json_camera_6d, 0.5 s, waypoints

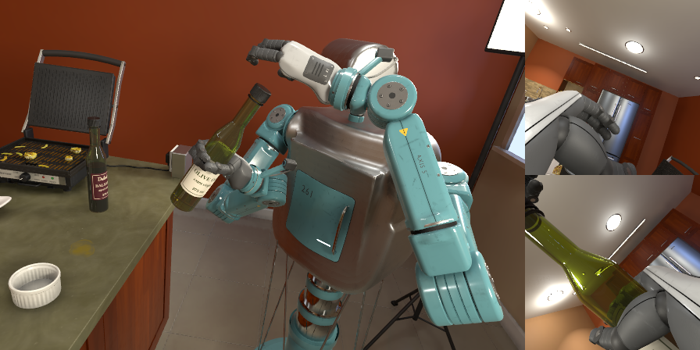R -111 -27 614, -35 12 -93, -71 -68 18, 0, tips 20 26 125, 20 43 108, 4 37 103. L 15 -198 613, -53 -22 82, 75 33 57, 44, tips 15 -16 124, 21 -73 125, 4 -77 125. Camera 580, 14 -91 -39
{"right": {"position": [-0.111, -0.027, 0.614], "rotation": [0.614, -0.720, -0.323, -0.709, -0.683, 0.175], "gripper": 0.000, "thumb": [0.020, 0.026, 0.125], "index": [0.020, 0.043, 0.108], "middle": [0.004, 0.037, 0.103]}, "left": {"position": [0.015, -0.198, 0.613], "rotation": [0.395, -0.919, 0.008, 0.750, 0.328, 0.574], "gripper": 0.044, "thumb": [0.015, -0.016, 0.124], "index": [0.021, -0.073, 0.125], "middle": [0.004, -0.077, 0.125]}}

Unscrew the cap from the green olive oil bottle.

{"right": {"position": [-0.119, -0.038, 0.618], "rotation": [0.677, -0.649, -0.348, -0.647, -0.750, 0.138], "gripper": 0.000, "thumb": [0.021, 0.050, 0.121], "index": [0.022, 0.029, 0.098], "middle": [0.003, 0.027, 0.087]}, "left": {"position": [0.038, -0.185, 0.591], "rotation": [0.627, -0.698, 0.347, 0.726, 0.685, 0.065], "gripper": 0.048, "thumb": [0.015, -0.015, 0.125], "index": [0.021, -0.079, 0.125], "middle": [0.004, -0.078, 0.125]}}
